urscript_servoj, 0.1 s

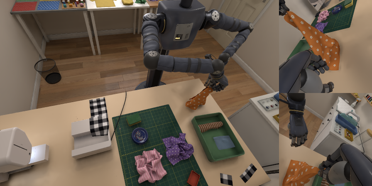R joints 87 21 -85 90 99 -59 -15, 503 66 1042, -5 0 -100, 13 99 0, 0, tips 18 37 125, 22 50 126, 4 47 125, -12 47 122, -28 49 109. L joints 49 78 -86 133 40 -31 26, 368 203 873, 6 -6 -100, -68 73 -9, 30, tips 15 -24 124, 21 -69 125, 4 -69 125, -12 -70 122, -28 -72 109. Torso joints 728. Base. Camera 874 -573 1677, -54 23 -81, 28 96 8
servoj([1.5253, 0.3614, -1.4855, 1.5757, 1.7345, -1.0264, -0.2693]) # right
rq_move(255) # right
set_thumb([0.018, 0.037, 0.125]) # right
set_index([0.022, 0.050, 0.126]) # right
set_middle([0.004, 0.047, 0.125]) # right
set_ring([-0.012, 0.047, 0.122]) # right
set_little([-0.028, 0.049, 0.109]) # right
servoj([0.8556, 1.3576, -1.4950, 2.3210, 0.6969, -0.5376, 0.4513]) # left
rq_move(175) # left
set_thumb([0.015, -0.024, 0.124]) # left
set_index([0.021, -0.069, 0.125]) # left
set_middle([0.004, -0.069, 0.125]) # left
set_ring([-0.012, -0.070, 0.122]) # left
set_little([-0.028, -0.072, 0.109]) # left
set_torso([0.728])
set_base([0.000, 0.000, 0.0000])

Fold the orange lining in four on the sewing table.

servoj([1.5487, 0.3813, -1.4772, 1.6088, 1.7334, -1.0421, -0.2347]) # right
set_thumb([0.019, 0.068, 0.111]) # right
set_index([0.019, 0.032, 0.118]) # right
set_middle([0.005, 0.041, 0.121]) # right
set_ring([-0.012, 0.048, 0.122]) # right
set_little([-0.027, 0.049, 0.109]) # right
rq_move(174) # left
set_index([0.021, -0.070, 0.125]) # left
set_middle([0.004, -0.070, 0.125]) # left
set_little([-0.027, -0.072, 0.109]) # left
set_base([0.000, 0.000, 0.0006])
